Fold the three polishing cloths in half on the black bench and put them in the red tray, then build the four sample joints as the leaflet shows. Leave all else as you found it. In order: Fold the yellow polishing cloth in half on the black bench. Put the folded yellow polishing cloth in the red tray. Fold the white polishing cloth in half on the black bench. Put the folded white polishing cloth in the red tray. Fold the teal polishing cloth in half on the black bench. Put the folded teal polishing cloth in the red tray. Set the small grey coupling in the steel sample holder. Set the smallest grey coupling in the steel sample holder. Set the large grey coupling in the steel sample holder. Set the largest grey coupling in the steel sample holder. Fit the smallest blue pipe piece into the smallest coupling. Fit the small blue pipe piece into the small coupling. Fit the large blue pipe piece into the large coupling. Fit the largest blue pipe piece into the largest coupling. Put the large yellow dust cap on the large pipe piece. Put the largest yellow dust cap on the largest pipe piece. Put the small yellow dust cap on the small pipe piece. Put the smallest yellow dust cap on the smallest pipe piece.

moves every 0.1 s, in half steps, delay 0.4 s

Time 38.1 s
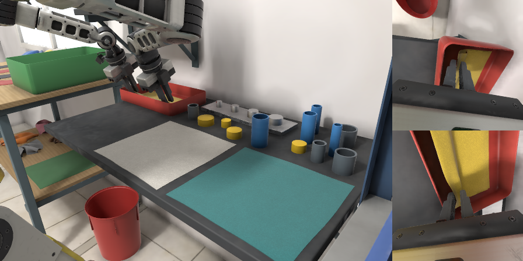C524 R471580480526593527565462566020e488512403 L436581514526593527565463567019e363504467

R497482496509500491500 L498482498509500491500
R493474493512500488500 L495474495512500488503
R493472491514500488500 L491470491514500488500
R491472491512500488506 L490472489512500488503
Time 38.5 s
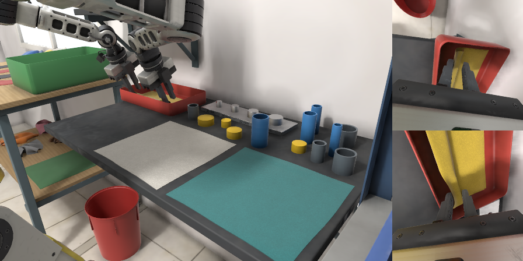C524 R472579481527592529564461566020e488512403 L437579515527592528564461566019e363503467

R483472482507500493500 L481472481507500491500e461472510
R471472472502500498504 L473474472501500496505
R468474467 L469472468
R471476470 L469476468
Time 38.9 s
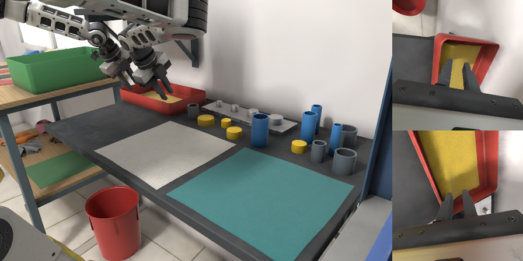C524 R470573480535586537560450562022e491510402 L436573513535586537560449562025e355499470

R481486483 L481486481
hold
hold
R500500500
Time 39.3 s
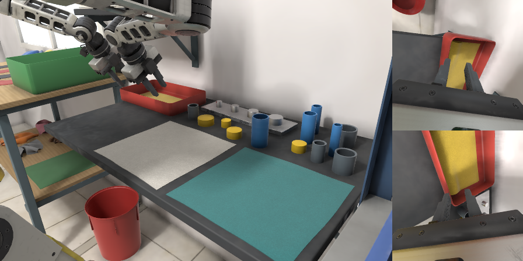C524 R465568474537585538559447561030e492509401 L430568507537584538559446561030e346493471

hold
hold
L500500500
R498500500
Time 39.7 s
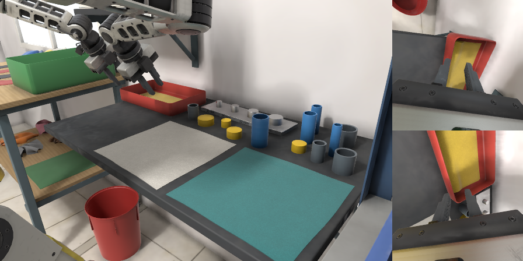C524 R463566472537585538559447561030e493508401 L429567506537585538559447561030e343492471

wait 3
R506500463495500505506e523492480 L506498463495500507506
R511498425489500510513 L512496425490500512513
R516496408488500512500 L516494406488500514500
R516496408486500514507 L514496409486500514507
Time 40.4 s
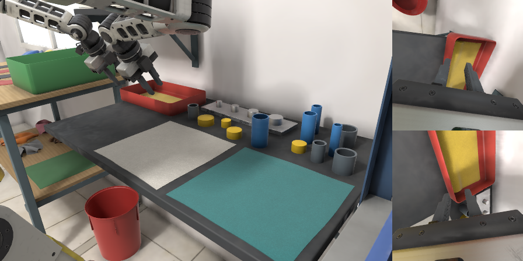C524 R463566472537585538559447561030e492508401 L429567506537585538559447561030e343492471

R516496408486502514500 L514498411486500512500
R516498410486502512500 L516498410486500512500
R519504416486500512500 L519504416488500512500e546494495
R526510423488500512504 L525510425488500512504e553498492
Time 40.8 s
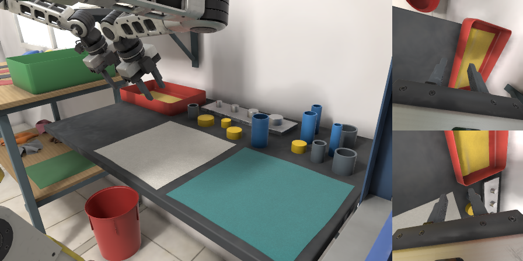C524 R465566457530590532562456565050e500507393 L431566490530590532563456564050e347490471

R529514427488500512500 L529514429488500512500e557502489
R529516427487500510500 L529514429488500512500e554508485
R527514429487500510500 L527514427490500512500
R527514427488500512504 L529514427489500510503
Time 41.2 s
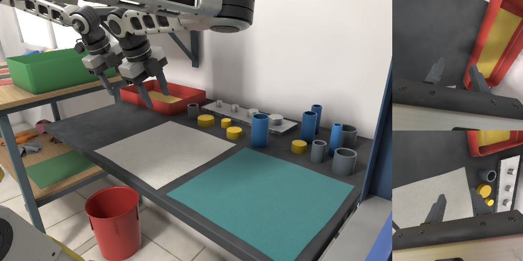C524 R469566439522595523566469568054e509506379 L435566472522595523566468568054e355489470

R529514427488500512500 L529514427487500510500
R529514427488500512500 L527514429488500512500
R527514429487500510500 L527514429490502512500
R528516431489500510500 L530516431489500510500
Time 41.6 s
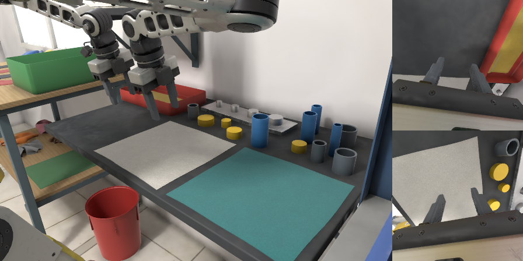C524 R475569423514598514568480570058e514504364 L441569456513598515568480570057e367490467

R530524445491500509500 L530524445491500507500
R532534459493500507500 L532534459493500505503
R533540466495500505500 L533540466495500505500
R532540471494500503500 L530540471497500505500
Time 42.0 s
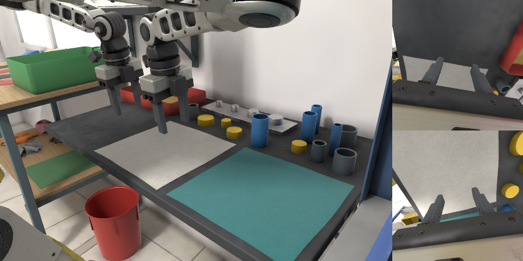C524 R481572408506600506569492571058e516501347 L448572441505600506570492571057e379494462

R519532481 L517532481
R507524493 L507524495
R500520500500500500500 L502520502500500498500
R500518502 L500518500
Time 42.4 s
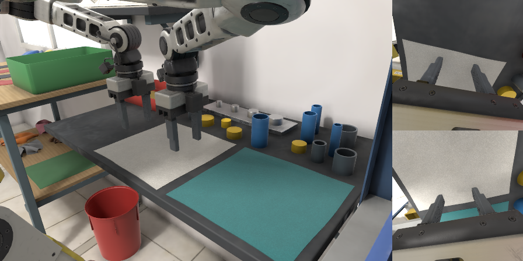C524 R489580398500600500570499572058e515499336 L455581431500600501570500572060e391502452

R500514500 L498514500
R500512500 L500512500
R500510500 L500512500
R500510500 L500510500
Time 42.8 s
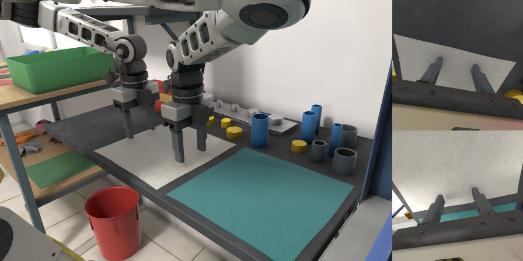C524 R490585397500600500570500572058e515500336 L456585430500600500570500572060e392504451

hold
L500506500500500500497
hold
hold
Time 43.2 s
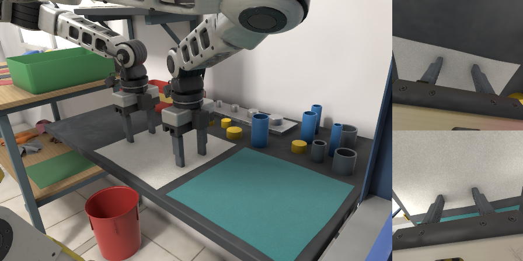C524 R490587397500600500570500572058e515501337 L456587430500600500570500572060e392506450

hold
hold
R500504500500500500493 L500506502500500500493
hold
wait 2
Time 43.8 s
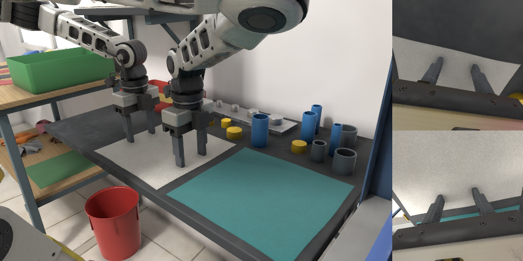C524 R490587397500600500570500572058e515501337 L456587430500600500570500572058e392506450

R500504502500500500490 L500506502500500500490
R500504502500500500490 L500506502500500500490
hold
hold
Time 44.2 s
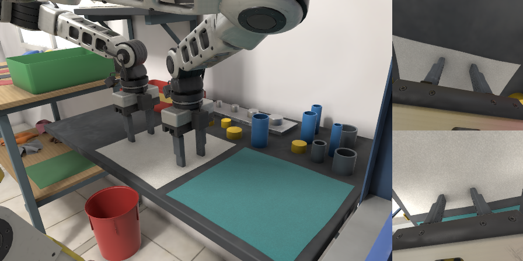C524 R490587397500600500570500572052e515501337 L456587430500600500570500572052e392506450

R500504500502500502493 L500506500500500500492
hold
R502504500500500500500
hold
R502504502500500500490 L500506502500500500490
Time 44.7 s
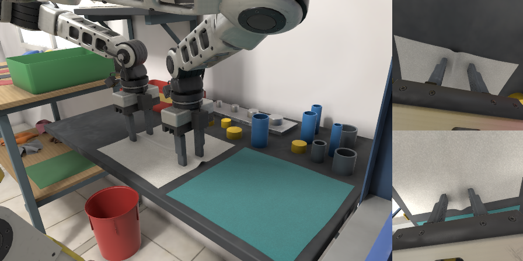C524 R490587397500600500570500572042e515501338 L456587430500600500570500572043e392506450

R502504502500500500490 L500506502500500500490
hold
hold
R502504500500500500493 L500506500500500500492
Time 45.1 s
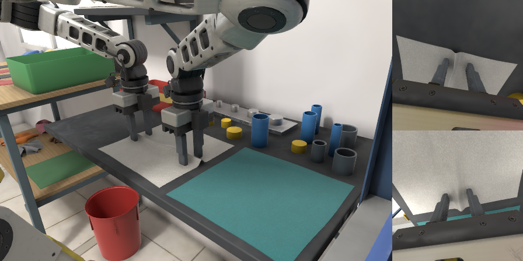C524 R490587397500600500570500572028e515501337 L456587430500600500570500572028e392506450

hold
hold
hold
R502504500500500500490 L498506502500500500490
R502504500500500500490 L498506502500500500490
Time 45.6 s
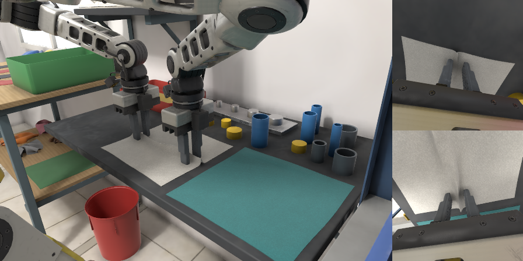C524 R490587397500600500570500572021e515501337 L456587430500600501570500572020e392506450

R500504500500500500494 L500506502500500500494
R500504500500500500494 L500506502500500500494
hold
hold
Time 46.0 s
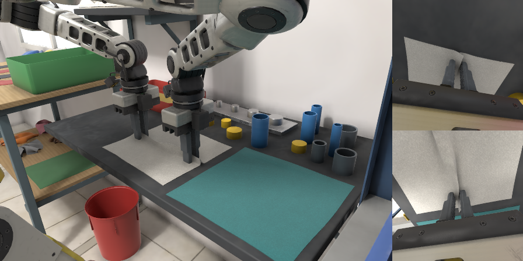C524 R490587397500600500570500572012e515501337 L456587430500600500570500572012e392506450

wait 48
R500492500 L501492504
R500478500 L501478504
R502468500 L500470502500500498495
R500468500 L500468500
R500470500 L500468500
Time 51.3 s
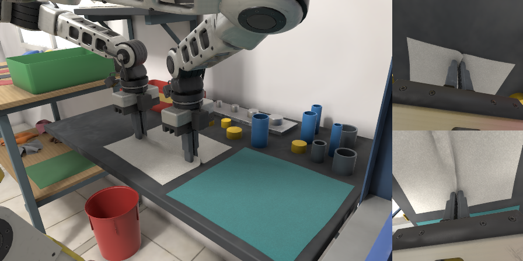C524 R490587397500600500570500572003e515501337 L456587430499600500570500572004e392506450

R502468502 L502468502
R507464507 L507466509
R514464514 L514464514
R517462520 L519462517
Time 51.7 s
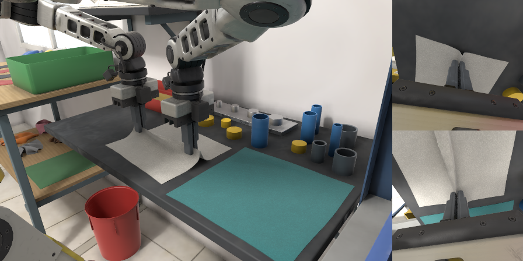C524 R490582397500600500570500572003e515499335 L456582430500600500570499572003e391503452

R519462517e503486506 L517460518
R519460517 L517460518
R519462517500500500495 L519462519
R517462518 L519462517
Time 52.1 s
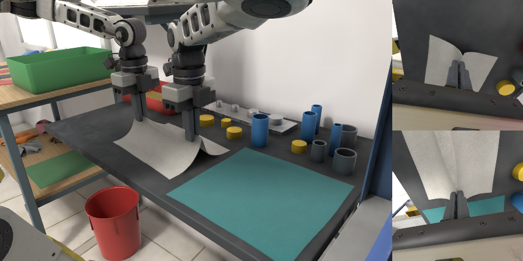C524 R492574399500600500570500572003e515497334 L458574432501600500570500572002e391499452

R517462520 L517460518
R517462520 L517462518
R517464518 L517464518
R510478511 L512478510
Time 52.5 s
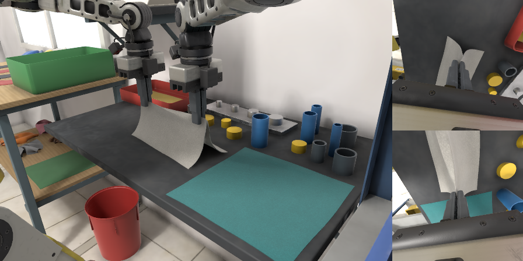C524 R496564403500600500570500572002e516494335 L462565436500600500570500572002e393494451

hold
R500500500 L500500500
hold
hold
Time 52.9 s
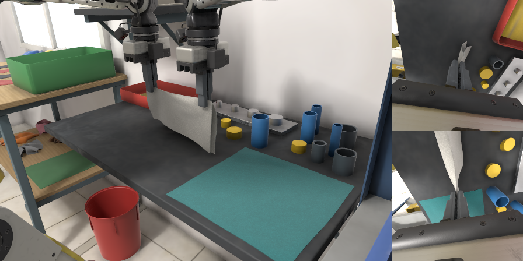C524 R499556407500600500570500572002e516493337 L466557440500600500570500572002e395491450

hold
hold
hold
hold
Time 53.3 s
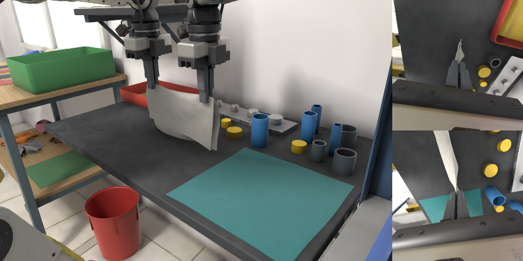C524 R499556407500600500570500572002e516493337 L466556440500600500570500572002e395491450

hold
hold
hold
hold
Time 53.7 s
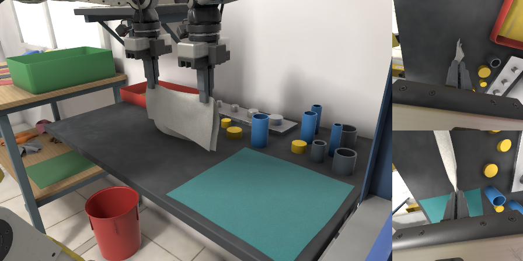C524 R499556407500600500570500572002e516493337 L466556440500600500570500572002e395491450

hold
hold
hold
hold
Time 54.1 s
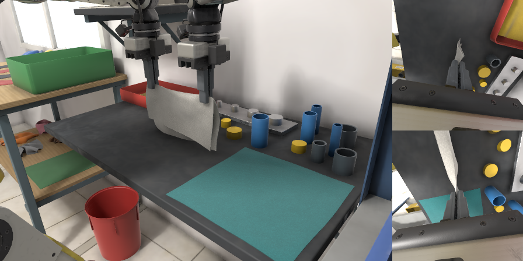C524 R499556407500600500570500572002e516493337 L466556440500600500570500572002e395491450

R497510496 L495510497
R495520493 L493520493
R493526491 L493526491
R491524491 L491524491
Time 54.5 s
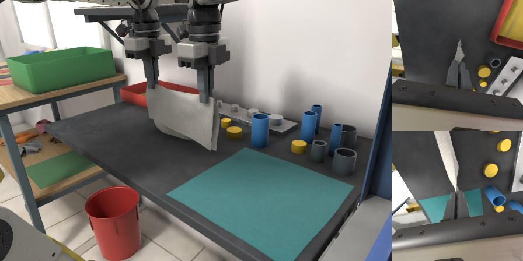C524 R499556407500600500570500572002e516493337 L466556440500600500570500572002e395491450

R486522488 L486522488
R481520485 L483520484
R483520480 L483520480
R480520479 L481520481
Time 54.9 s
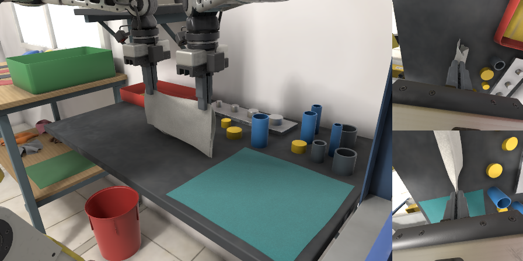C524 R498560406500600500570500572002e516494337 L464561439500600500570500572002e394493451

R481520481 L481520481
R481520481 L481522481
R481524481 L480524479
R478528479502500498500 L478526479
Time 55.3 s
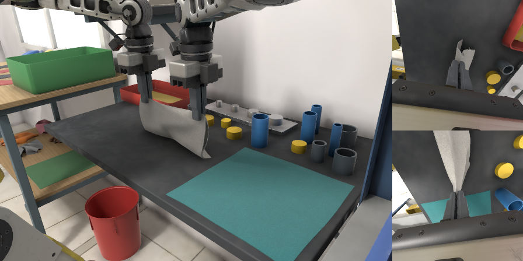C524 R495565402500600500570500572002e516495335 L461565435501600500570499572002e392494452

R478528477 L478530479502500500500
R478528477502500498500 L478530477502500498500
R478528479502500498500 L478528477502500498500
R478528479504500497500 L478528479502500498500
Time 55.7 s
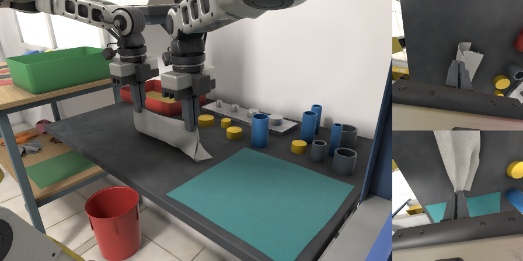C524 R490571397501600501570499572002e515496333 L456571430500600500570499572002e390497454

R481526481 L481526481502500498500
R483524482 L483524482
R483524482 L483524484502500500500
R483524482502500498500 L483524484502500500500
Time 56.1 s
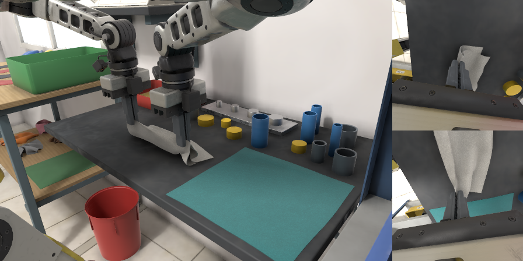C524 R486576393502600502570497572002e515497331 L452576426502600502570497572002e389499454

R483522484 L483522482
R485520484 L483520484
R491512491 L491514491
hold
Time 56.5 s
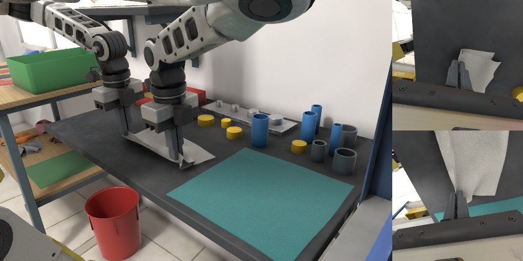C524 R482582389503600504570495572002e514498330 L448582422503600503570495572002e388502455

R500502500
hold
hold
hold
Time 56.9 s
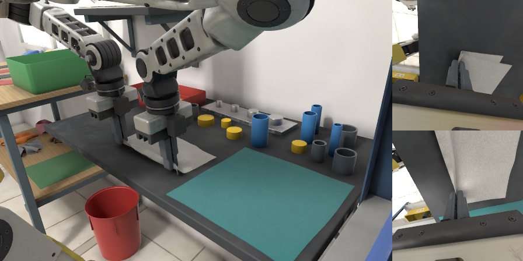C524 R479585387504600504570495572002e514499331 L446585420503600503570495571002e388503455

hold
R502500500
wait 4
R500500498500500500520 L500500498502500500520
hold
R500500500 L500500500
hold
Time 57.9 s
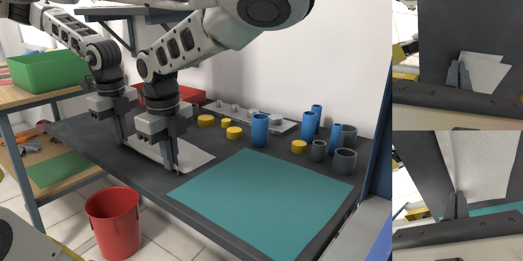C524 R480585387504600504570495572002e514499331 L446585420503600503570495571002e388503454

hold
hold
R500500500500500500523 L500498500500500500523
hold
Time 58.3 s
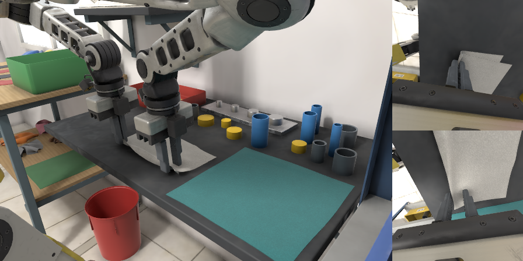C524 R480585387503600504570495572022e514499330 L446585420503600504570495571010e388503454

R500498500
hold
R500498500 L500498500
R498496498 L498496498
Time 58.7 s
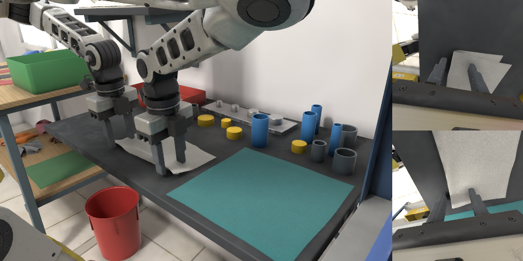C524 R480585387504600504570495572045e514499331 L446585420503600504570495571045e388503454

R497492496 L498492498
R497492496 L498492498
R498494498 L498494498
hold
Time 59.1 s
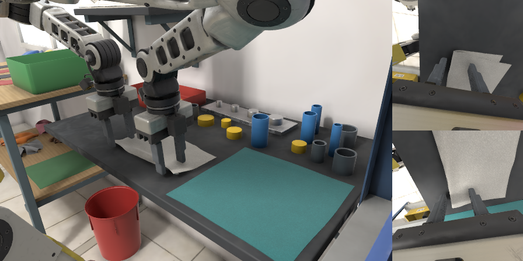C524 R480585387504600504570495572045e514499330 L446585420503600504570495571045e388503454

hold
hold
L506506501494500503500
L509512503491500507500
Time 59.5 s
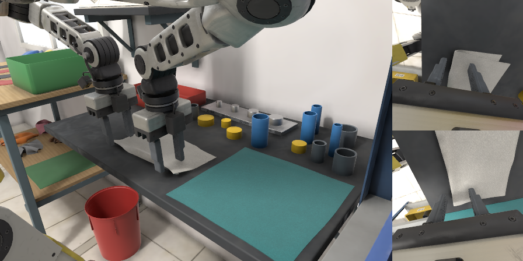C524 R479583386504600504570495572045e514498330 L445583419503600504570495571045e388502455

L507514503
L502512502
L500512500
L500512500
L495508497
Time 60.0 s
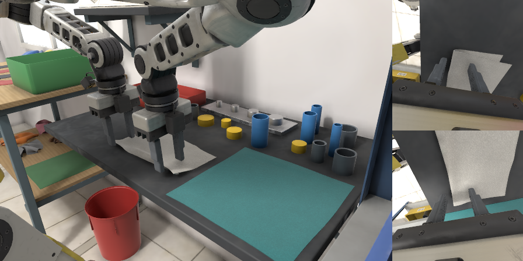C524 R479583386504600504570495572045e514498330 L446585420501600501570499572045e388503454

L489502494
L487504492
L484504490
L484502488
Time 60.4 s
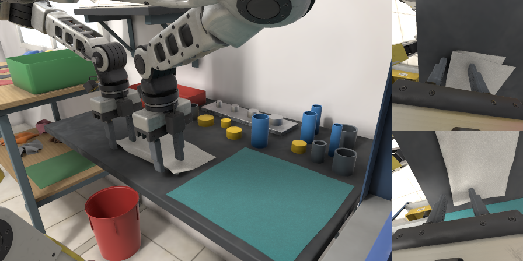C524 R479583386504600504570495572045e514498330 L446587420500600500570500572045e389505453

L484502490
L484504490
L484504490
L482502491
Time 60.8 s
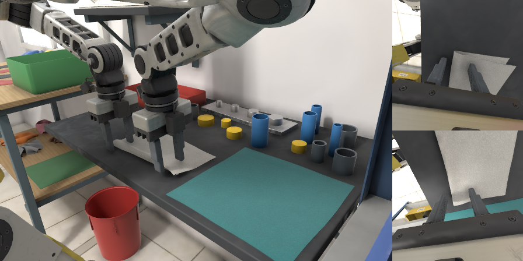C524 R479583386504600504570495572045e514498330 L444587418501600501570499571045e388505454

L485502492
L489504496
hold
hold
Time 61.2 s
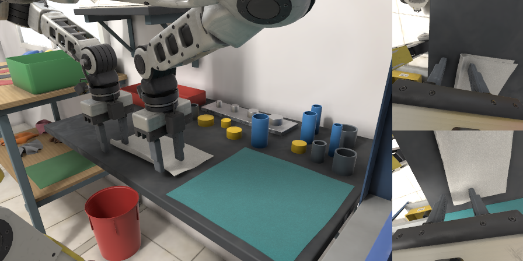C524 R479583386503600504570495572045e514498330 L442587416501600501570499571045e387505455

L496498499
L496494499500500500500
L498492500
L502490500502500498497
